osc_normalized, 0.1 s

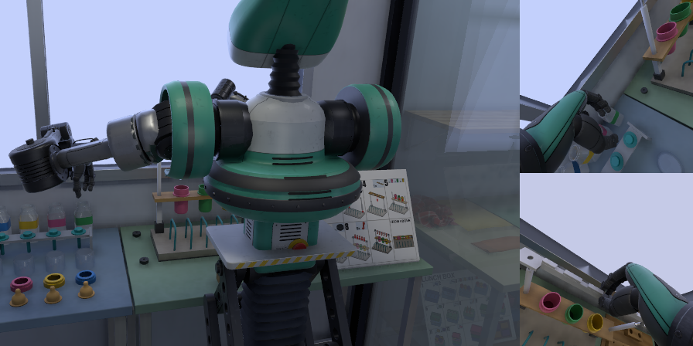R 566 23 322, 15 0 -99, 99 -5 15, 3, tips 15 38 124, 24 55 125, 6 56 125, -10 43 56, -22 41 51. L 541 401 188, -1 -1 -100, -90 43 0, 44, tips 15 -17 124, 24 -76 125, 6 -76 125, -10 -40 67, -21 -39 60. Base. Camera -944 391 724, 89 -33 -31, -32 -94 6

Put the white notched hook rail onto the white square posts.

[0.006, -0.001, -0.012, 0.000, 0.000, 0.000, 1.00, 0.009, 0.000, 0.000, 0.000, -0.007, 0.000, 0.000, 0.000, 0.000, 0.000, 0.000, 0.000, 0.000, 0.000, 0.000, 0.000, 0.000, 0.000, 0.000, 0.000, 0.000, 0.08, 0.000, 0.000, 0.000, 0.000, 0.000, 0.000, 0.000, 0.000, 0.000, 0.000, 0.000, 0.000, 0.000, 0.000, 0.000, 0.000, 0.000, 0.000]
